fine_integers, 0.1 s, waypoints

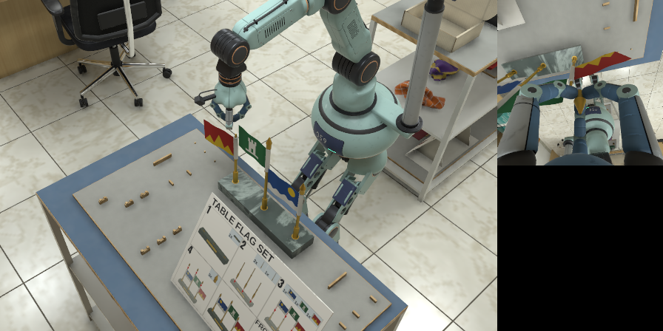R 498 -4 1126, -1 -2 -100, -67 -74 2, 8, tips 0 -12 131, 10 6 132, -11 6 132. Base. Camera 1191 853 2137, -45 -51 -73, -76 65 2
49837,-380,112619,29117,-11254,-85,821,0,-1241,13140,1008,608,13187,-1067,578,13195,0,0,0

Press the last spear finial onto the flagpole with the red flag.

49552,1084,111448,29242,-10644,-454,0,0,-16,12247,-790,-399,11635,716,-396,11655,-2,0,0
